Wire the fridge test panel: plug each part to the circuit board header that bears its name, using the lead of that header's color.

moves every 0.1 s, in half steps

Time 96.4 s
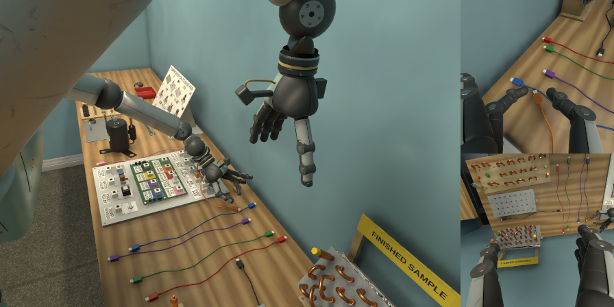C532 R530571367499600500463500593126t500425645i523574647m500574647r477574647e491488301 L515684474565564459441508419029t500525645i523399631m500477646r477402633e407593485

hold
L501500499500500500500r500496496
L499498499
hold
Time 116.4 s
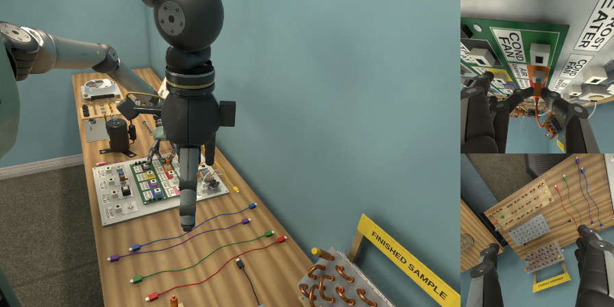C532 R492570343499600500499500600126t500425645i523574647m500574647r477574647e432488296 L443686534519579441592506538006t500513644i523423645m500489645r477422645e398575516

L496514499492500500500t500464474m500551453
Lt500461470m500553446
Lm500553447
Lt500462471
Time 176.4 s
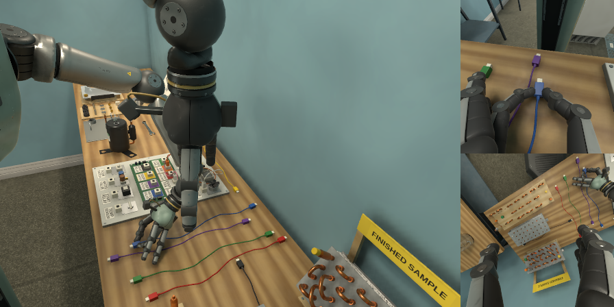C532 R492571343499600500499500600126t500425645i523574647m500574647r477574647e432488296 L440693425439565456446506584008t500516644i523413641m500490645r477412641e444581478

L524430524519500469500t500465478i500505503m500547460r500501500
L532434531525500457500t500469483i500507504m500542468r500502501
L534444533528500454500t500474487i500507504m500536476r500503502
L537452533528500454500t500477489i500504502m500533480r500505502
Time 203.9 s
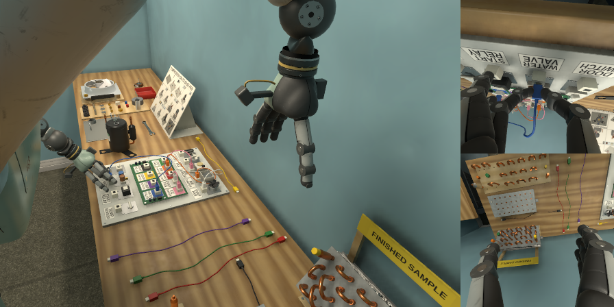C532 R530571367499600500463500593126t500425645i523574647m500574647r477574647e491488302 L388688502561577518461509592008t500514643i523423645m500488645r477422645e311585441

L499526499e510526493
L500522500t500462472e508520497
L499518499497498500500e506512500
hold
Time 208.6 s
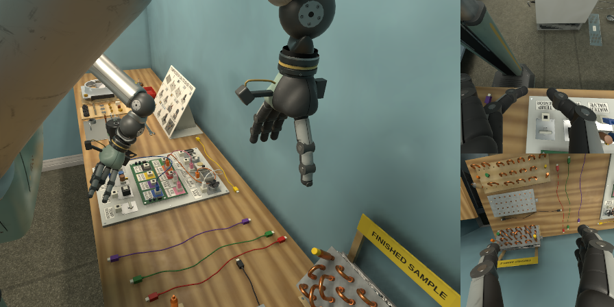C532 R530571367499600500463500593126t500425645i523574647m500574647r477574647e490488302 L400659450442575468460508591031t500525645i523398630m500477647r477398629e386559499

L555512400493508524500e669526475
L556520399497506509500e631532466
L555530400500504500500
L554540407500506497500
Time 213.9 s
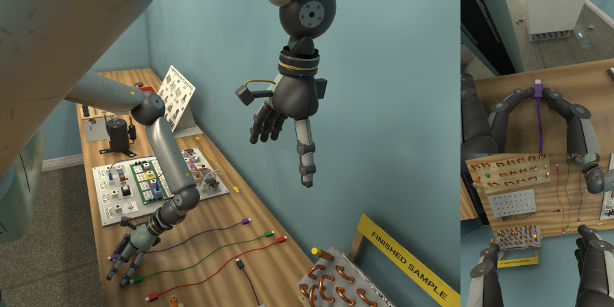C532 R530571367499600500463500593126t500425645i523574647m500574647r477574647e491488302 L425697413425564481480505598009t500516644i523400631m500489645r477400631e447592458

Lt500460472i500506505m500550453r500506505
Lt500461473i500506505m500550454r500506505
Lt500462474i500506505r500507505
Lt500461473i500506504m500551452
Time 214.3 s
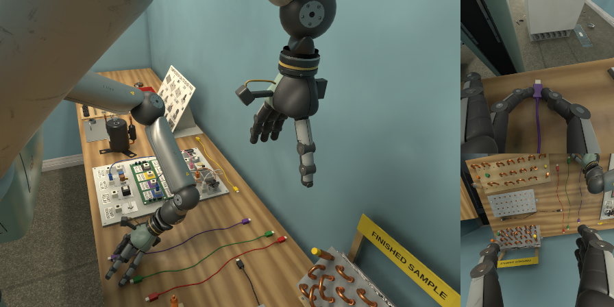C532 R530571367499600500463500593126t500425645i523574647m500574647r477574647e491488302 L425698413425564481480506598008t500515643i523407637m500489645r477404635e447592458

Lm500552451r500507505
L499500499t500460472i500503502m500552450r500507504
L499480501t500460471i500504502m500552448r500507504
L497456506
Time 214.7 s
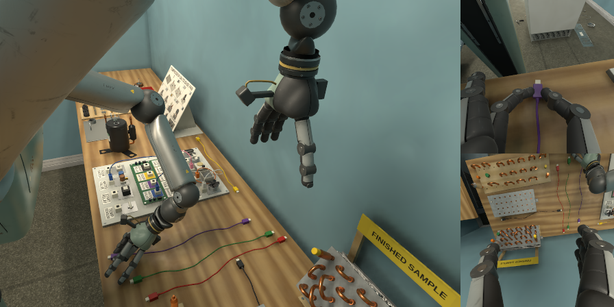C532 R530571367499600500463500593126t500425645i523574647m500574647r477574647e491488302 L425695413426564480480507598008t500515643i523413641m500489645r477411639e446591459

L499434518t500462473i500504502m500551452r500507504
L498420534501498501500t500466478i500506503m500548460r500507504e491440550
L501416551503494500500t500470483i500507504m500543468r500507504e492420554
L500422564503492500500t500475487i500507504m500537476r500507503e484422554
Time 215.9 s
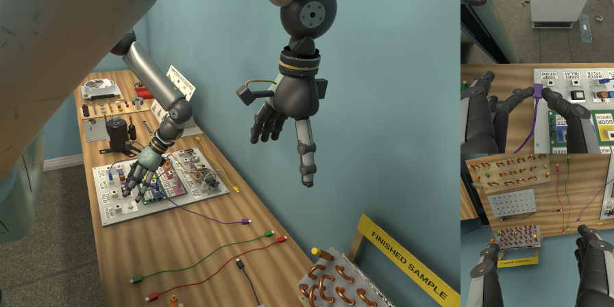C532 R530571367499600500463500593126t500425645i523574647m500574647r477574647e490488301 L427660461444579476464503593009t500515644i523423646m500488646r477423646e421551492

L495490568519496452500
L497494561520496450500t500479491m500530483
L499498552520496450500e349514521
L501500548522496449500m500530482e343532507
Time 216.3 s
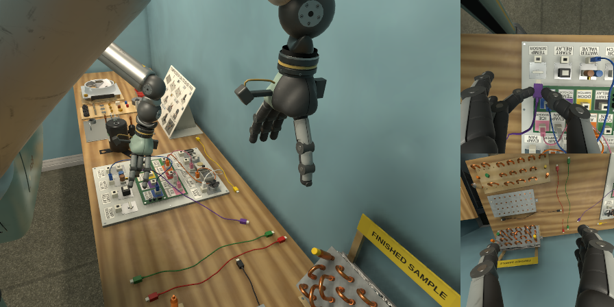C532 R530571367499600500463500593126t500425645i523574647m500574647r477574647e490488302 L427660474477597487462503592009t500515644i523422646m500488646r477423645e390548499

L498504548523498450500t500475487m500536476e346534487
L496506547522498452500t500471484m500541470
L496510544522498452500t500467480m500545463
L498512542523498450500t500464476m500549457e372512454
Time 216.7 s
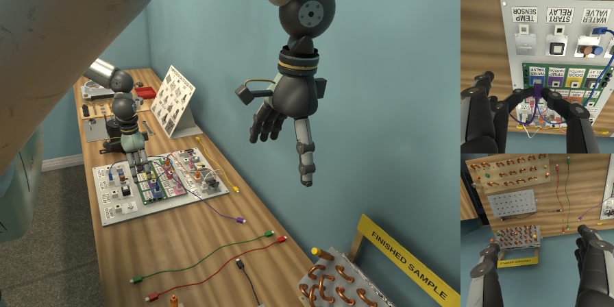C532 R530571367499600500463500593126t500425645i523574647m500574647r477574647e491488302 L427662485513599503462502592008t500515644i523423646m500488646r477423645e357554494

L498516537523498450500t500461473m500552450e385500449
L498520537522498452500t500460471m500553446e414490453
L499526535522498454500
L501532534523500456500
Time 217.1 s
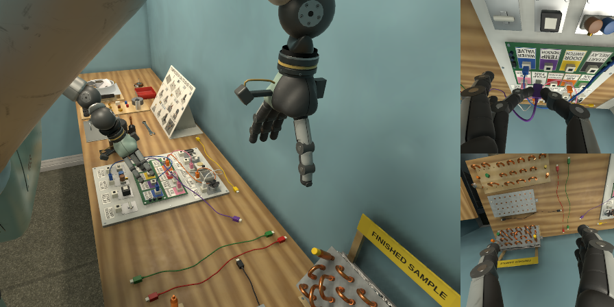C532 R530571367499600500463500593126t500425645i523574647m500574647r477574647e491488302 L427667494544588519460500592008t500514643i523423646m500488645r477423645e338553485

L498540531521500462500
L498550528514500472500e561508537
L499550518508502480500e581512545
L500540506t500463475m500552450e568516533
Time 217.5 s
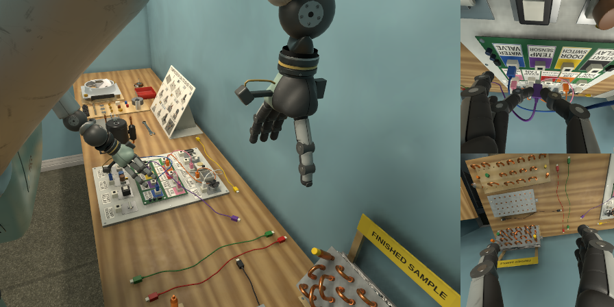C532 R530571368499600500463500593126t500425645i523574647m500574647r477574647e491488302 L427677500559576527461498592008t500514643i523423646m500488645r477423645e347555490

L500524497t500467479i500501500m500549457r500501500
L500514494t500470482i500503501m500544467r500505502
L497508494t500475487i500504502m500538475r500506502
L497502497t500480491i500504501m500531482r500503501
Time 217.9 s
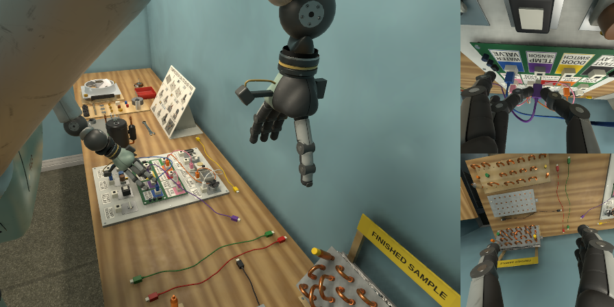C532 R530571367499600500463500593126t500425645i523574647m500574647r477574647e491488302 L427680500560576527461498592008t500514643i523425646m500487646r477427647e353557493

Li500501500m500531482r500499500
L501500499i500498499r500497499
Lr500496499
hold
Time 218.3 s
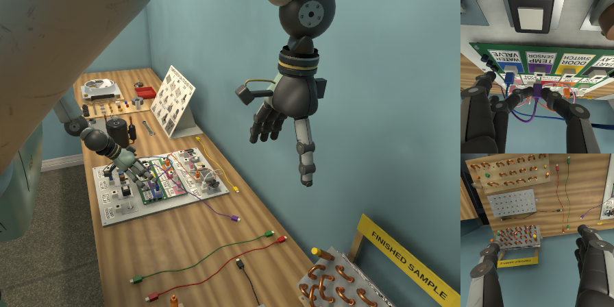C532 R530571367499600500463500593126t500425645i523574647m500574647r477574647e491488302 L427680500560576527461498592009t500514644i523425646m500487646r477424646e354557493

Li500498499r500498499
hold
hold
L499496496
hold
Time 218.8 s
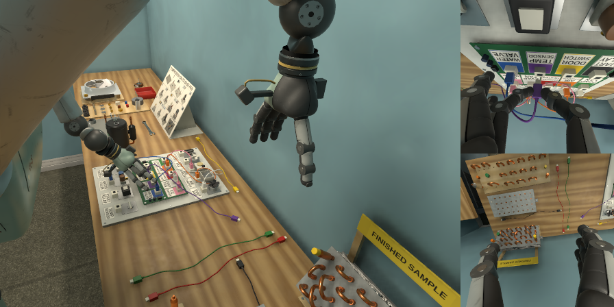C532 R530571367499600500463500593126t500425645i523574647m500574647r477574647e491488302 L427680500560576527461498592009t500514644i523423646m500487646r477423645e353557493

hold
hold
hold
hold
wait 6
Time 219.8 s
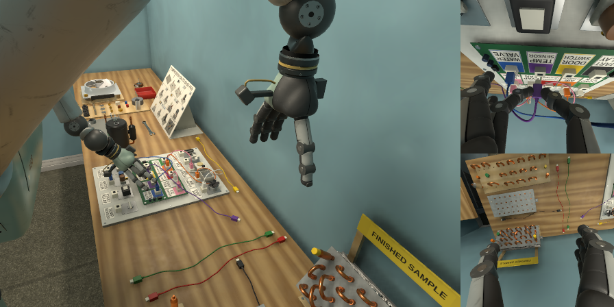C532 R530571367499600500463500593126t500425645i523574647m500574647r477574647e491488302 L427680500560576527461498592009t500514644i523423645m500487646r477423645e353557493

hold
hold
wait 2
L500506500496500507500
L501514504492500514500
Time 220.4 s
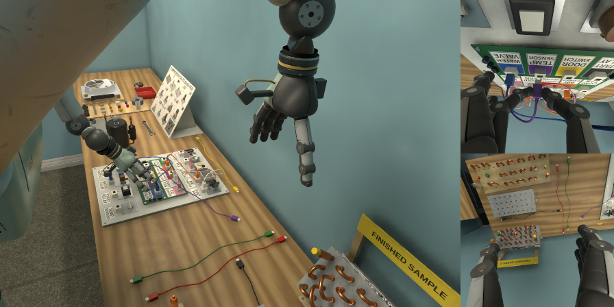C532 R530571367499600500463500593126t500425645i523574647m500574647r477574647e491488302 L428681500557578525461499592009t500514644i523423645m500487646r477423645e353557493

L507516507489500517500t500477488i500499500m500534479r500499500
L513514510490498516500t500479490m500531482
L517506511t500475487m500536477
L519500510497500503500t500479490i500501500m500531483r500501500
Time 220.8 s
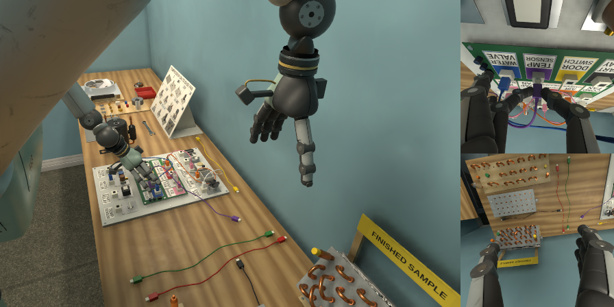C532 R530571367499600500463500593126t500425645i523574647m500574647r477574647e491488302 L430684502550584521460501592009t500514644i523422645m500487646r477422645e356557494

L511498505
L504500499m500531482
L499502496i500499500m500532481
L497504497
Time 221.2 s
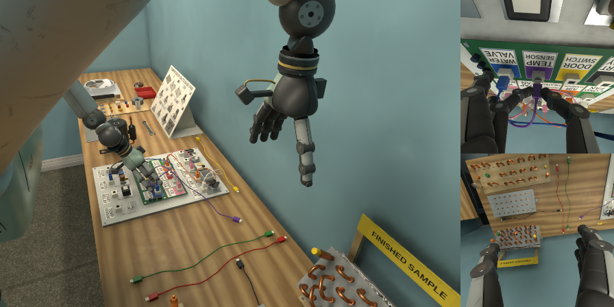C532 R530571367499600500463500593126t500425645i523574647m500574647r477574647e491488302 L432685503550584520460501592009t500514644i523422645m500487646r477423645e357557494

L499504499
L500506497e508506500
L499508499503500497500e507508498
L494510497503500494500t500477489m500535478r500499500e508510500
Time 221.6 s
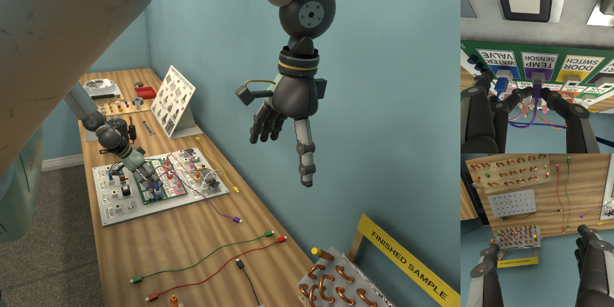C532 R530571367499600500463500593126t500425645i523574647m500574647r477574647e491488302 L432686503551583521460501592009t500514644i523422645m500487646r477423645e358558495

L494512497501500490500t500473485m500541472e513514501
L494516497500500486500t500470482m500545466e516520501
L494514497501500490500t500466478m500549459e513518501
Lt500464475m500552452
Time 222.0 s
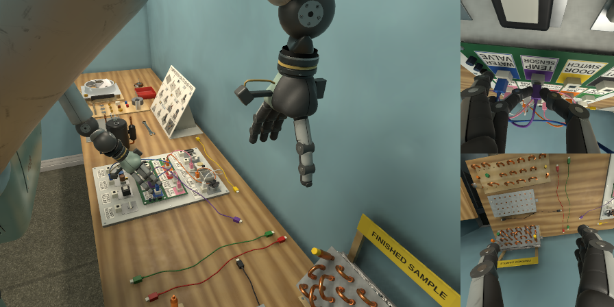C532 R530571367499600500463500593126t500425645i523574647m500574647r477574647e491488302 L431687503558579522460503592008t500513643i523422645m500487646r477422645e359560495

Lt500461471m500555445
hold
hold
L497514497499500499500t500462472
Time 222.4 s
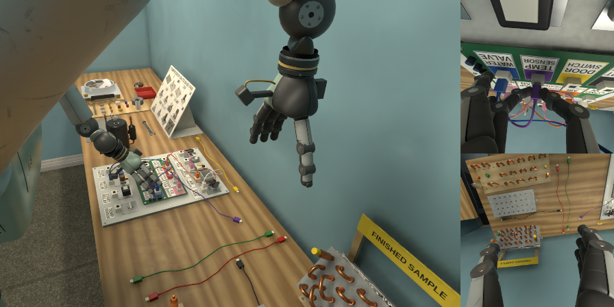C532 R530571367499600500463500593126t500425645i523574647m500574647r477574647e491488302 L431687503558578522460503592007t500512642i523422645m500486646r477422645e360561495

L494520497497500497500
L494524497
L497528497499500501500
hold
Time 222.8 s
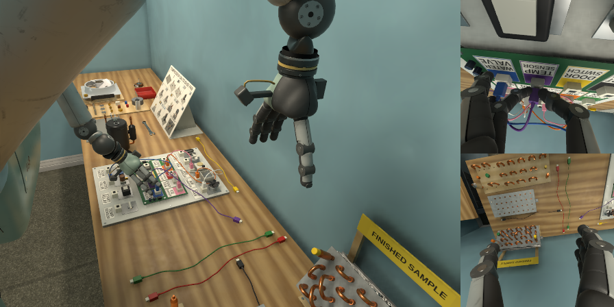C532 R529571367499600500463500593126t500425645i523574647m500574647r477574647e491488302 L430689503560577521461505592007t500510641i523422645m500485646r477422645e361562495

hold
Lt500465475
hold
hold
L501506499
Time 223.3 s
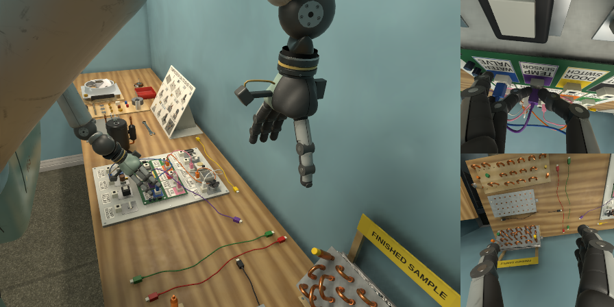C532 R530571367499600500463500593126t500425645i523574647m500574647r477574647e491488302 L430689503560577521460505592007t500510641i523422645m500485646r477421645e361562495

L503498497500500503500
L503498497501500501500
L503498497
hold
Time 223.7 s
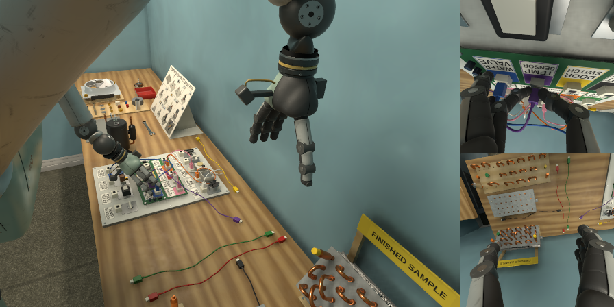C532 R530571367499600500463500593126t500425645i523574647m500574647r477574647e491488302 L431689503559578521461504592007t500510641i523422645m500485646r477421645e360562495

hold
hold
hold
L500486497504500499500
L501474496508500497500
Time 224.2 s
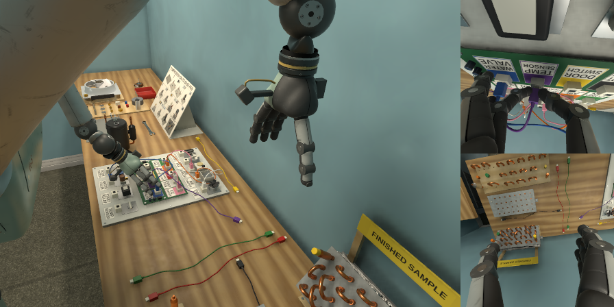C532 R530571367499600500463500593126t500425645i523574647m500574647r477574647e491488302 L431688503559578522461503592007t500510641i523422645m500485646r477421645e360561495

L499466496508498497500
L497466494t500468479i500501500m500554453r500503501
L497470497503500500500t500472484i500504502m500550462r500505502
L500478497t500476488i500505502m500544470r500507503
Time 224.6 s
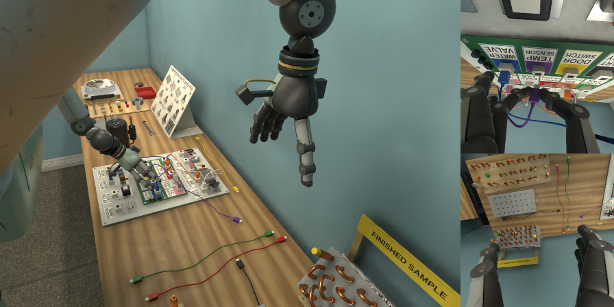C532 R530571367499600500463500593126t500425645i523574647m500574647r477574647e491488302 L431682503560576526460500592008t500511641i523423646m500485646r477423646e356558494

L500486497t500481491i500505502m500538477
L500492497t500483493i500501500m500534481r500501500
L499494499i500499499r500497499
Lt500482492i500497498r500496498
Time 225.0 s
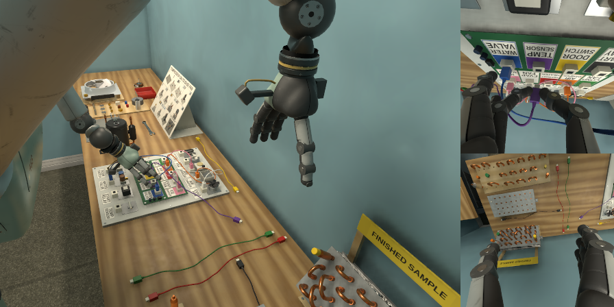C532 R530571367499600500463500593126t500425645i523574647m500574647r477574647e491488302 L431680503560576526460500592009t500512643i523427647m500485647r477427647e354556493

hold
Lt500481491i500497499r500497499
hold
hold
L500478492497500506500
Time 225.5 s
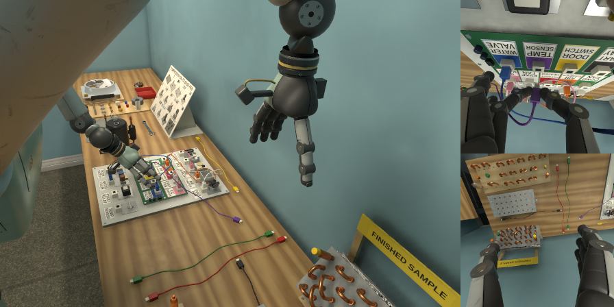C532 R530571367499600500463500593126t500425645i523574647m500574647r477574647e491488302 L431680503560576526460500592009t500513643i523423645m500486647r477423646e354556493

L501458482493500513500
L501452467488500524500t500479489i500499500m500537478
L499456452482500536500t500481491m500534481
L499464443478502543500t500479489m500536478
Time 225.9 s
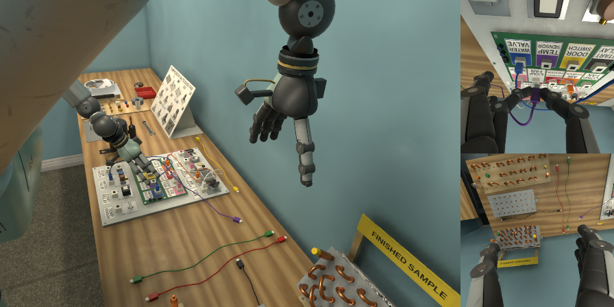C532 R530571367499600500463500593126t500425645i523574647m500574647r477574647e491488302 L431671496546587519460502592009t500513643i523422645m500486647r477423646e348550491

L499474441477502547500t500473484m500544469r500499499
L499482438475500548500t500469480m500549462
L499486435475500551500t500466477m500552456
L499492429475500551500t500463473m500555448
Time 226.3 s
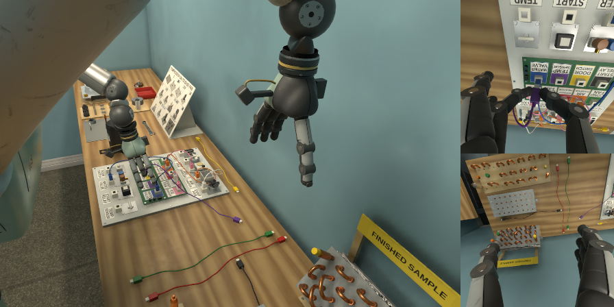C532 R530571367499600500463500593126t500425645i523574647m500574647r477574647e491488302 L430667483514599501460504591008t500512643i523422645m500486646r477422645e359554495

L499496426477500553500t500462472m500556445
L499502424477502553500
L502508421475502551500r500501500e644544504
L502514415474502553500e650534492
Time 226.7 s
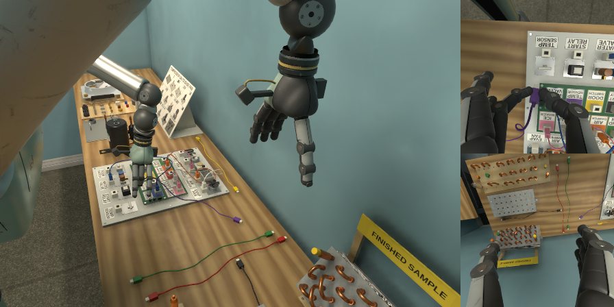C532 R530571367499600500463500593126t500425645i523574647m500574647r477574647e491488302 L429668467477596484459505591007t500511642i523422645m500486646r477422645e385564498

L502518415477502553500t500464474m500555447e655530478
L499526412478502551500t500468478i500501500m500553454r500501501e658530461
L499536410478504548500t500472483i500503501m500548463r500504502e656534443
L499550412481504540500t500476487i500504502m500543471r500506502e642538429
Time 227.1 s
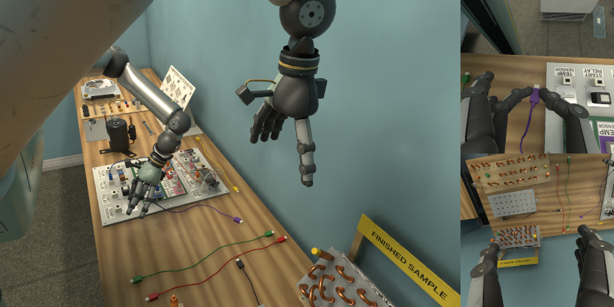C532 R530571367499600500463500593126t500425645i523574647m500574647r477574647e491488302 L429673448444577470458505591008t500511642i523423646m500486646r477424646e418570491

L496562415485502530500t500482491i500504502m500536478e620542422
L495568434492502517500t500481491i500502500m500537478r500499500e577546432
L495566453t500476487i500499499m500542472r500496499e540552450
L495556473499500499500t500475486m500543471e518542467
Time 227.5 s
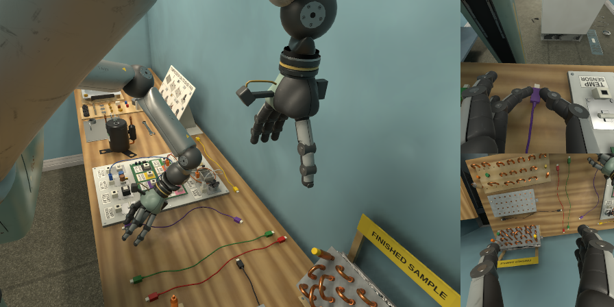C532 R530571367499600500463500593126t500425645i523574647m500574647r477574647e491488301 L428687434432565466459505591008t500512643i523426647m500486646r477426646e436580477

L497544489t500479489m500537477e512530476
L499532496t500481491m500534480
L499524499i500498499m500533481r500499499
L499516499
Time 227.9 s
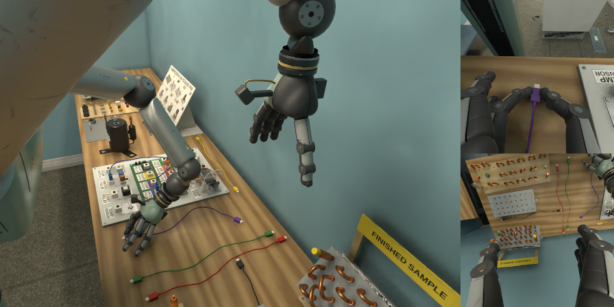C532 R530571367499600500463500593126t500425645i523574647m500574647r477574647e490488301 L428694433433565466459506591009t500513643i523425646m500486646r477424646e438585473

L499512499t500481491r500498499
L500508497t500477488m500539475
L500508497t500473484i500499500m500544469
Lt500469480m500548462
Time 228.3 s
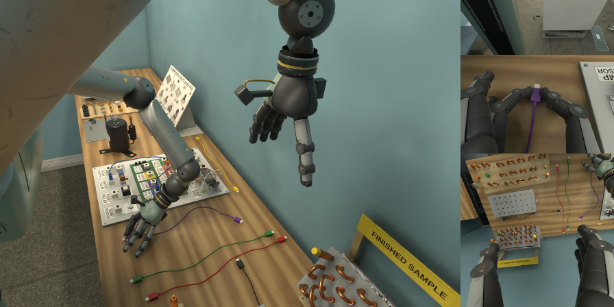C532 R529571367499600500463500593126t500425645i523574647m500574647r477574647e491488302 L428696433433566464460508591008t500513643i523423645m500486646r477422645e437586473

Lt500465476m500551455
Lt500463473m500554449
Lt500465473m500552448
hold
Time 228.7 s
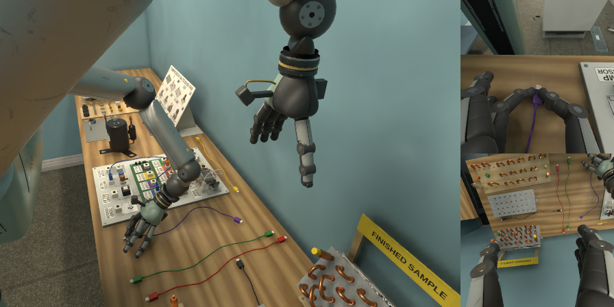C532 R530571367499600500463500593126t500425645i523574647m500574647r477574647e491488302 L428696433433565465459507591001t500509642i523422645m500490644r477422645e438586472

Lm500551449
hold
Lt500466474m500550451
Lt500476485i500493496m500540470r500493497
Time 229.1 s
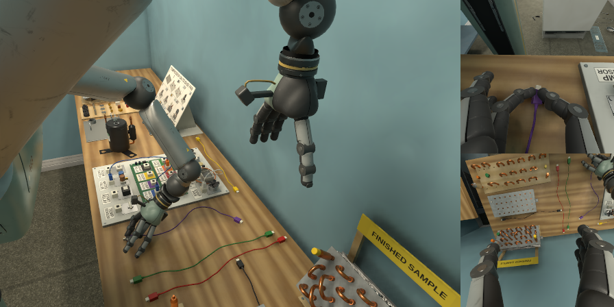C532 R530571367499600500463500593126t500425645i523574647m500574647r477574647e491488302 L428696433433565465459507591001t500509642i523422645m500490644r477422645e438586472

Lt500499498i500482489m500511494r500488494
Lt500515503i500481489m500488502r500479487
Lt500517503i500486491m500484502r500482487
Lt500518504i500490492m500482503
